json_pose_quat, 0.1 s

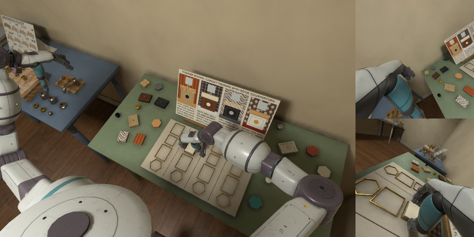R 558 106 45, -1 -1 -100, 0 100 -1, 44, tips 22 25 153, 34 89 155, 9 89 154. L 439 673 484, 0 0 -100, -100 0 0, 119, tips 21 14 152, 34 -129 154, 9 -130 154. Base. Camera 160 -197 1143, 41 35 -84, 49 -86 -13
{"right": {"position": [0.558, 0.106, 0.045], "rotation": [0.004, -0.001, -1.000, 0.003], "gripper": 0.044, "thumb": [0.022, 0.025, 0.153], "index": [0.034, 0.089, 0.155], "middle": [0.009, 0.089, 0.154]}, "left": {"position": [0.439, 0.673, 0.484], "rotation": [0.002, -0.707, 0.707, 0.001], "gripper": 0.119, "thumb": [0.021, 0.014, 0.152], "index": [0.034, -0.129, 0.154], "middle": [0.009, -0.130, 0.154]}, "base": [0.000, 0.000, 0.000]}

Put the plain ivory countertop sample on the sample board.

{"right": {"gripper": 0.032, "thumb": [0.022, 0.024, 0.153]}, "left": {"index": [0.033, -0.130, 0.154]}}
